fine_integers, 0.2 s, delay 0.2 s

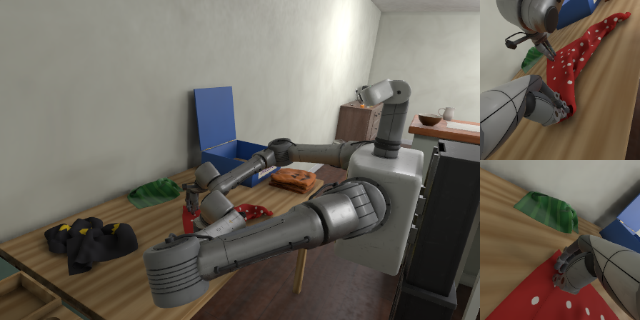R 741 -61 795, 1 -1 -100, 83 -56 2, 11, tips 17 41 132, 24 66 134, 6 69 134, -11 66 131. L 516 152 815, 0 0 -100, -81 59 0, 0, tips 19 -50 133, 28 -55 136, 5 -51 136, -11 -52 131. Base. Camera -2 921 1426, 45 -84 -31, -87 -50 7
74123,-6095,79480,27616,14690,126,1050,1710,4069,13223,2416,6590,13403,642,6889,13414,-1109,6604,13143,51573,15178,81451,14177,-27991,12,0,1857,-5017,13299,2769,-5540,13615,526,-5131,13570,-1111,-5153,13123,0,0,0

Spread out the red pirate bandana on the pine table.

74079,-6090,79187,27640,14710,62,1554,1634,3684,13361,2429,6823,13490,639,6777,13556,-1110,6439,13144,53169,13740,80560,13131,-28571,-1,6,2348,-8574,11021,1720,-2786,12164,538,-3829,12767,-1111,-5190,13127,-2,2,1
